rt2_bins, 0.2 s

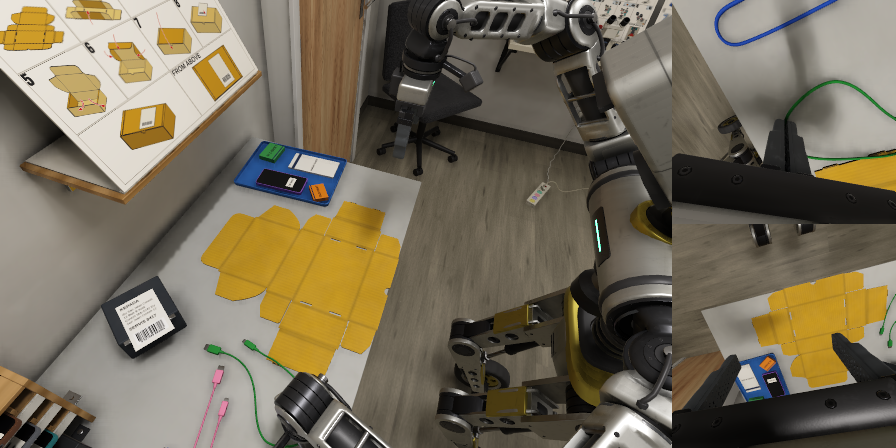R 471 -74 368, 0 0 -100, 0 100 0, 110. L 475 403 40, 0 0 -100, 83 -55 0, 2. Base. Camera 410 525 770, 20 -63 -75, -94 -35 5

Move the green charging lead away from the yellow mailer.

0 128 128 128 128 128 128 0 129 132 114 128 128 124 255 128 128 128
